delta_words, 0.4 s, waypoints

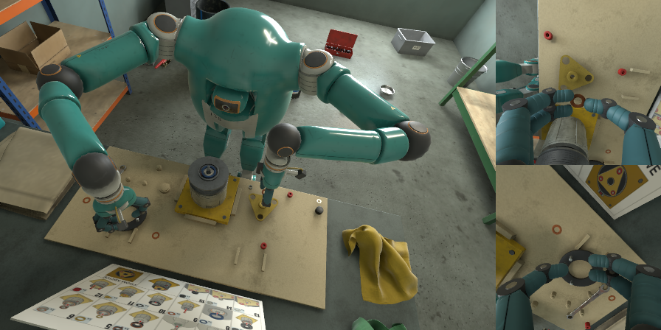R -245 671 274, 0 100 0, -84 0 -54, 26, tips 0 -22 130, 12 21 130, -12 21 131. L 126 633 358, 1 100 0, -12 0 -99, 13, tips 0 16 129, 12 -14 130, -12 -15 130. Base. Camera 766, 10 81 58, 99 -12 0

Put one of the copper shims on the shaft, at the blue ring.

R up 1 tipaway 0 open 1t500500500i500500501m500500500 L left 112 up 44 away 29 tipaway 0 close 13t500495497i500504498m500504498 B500500500
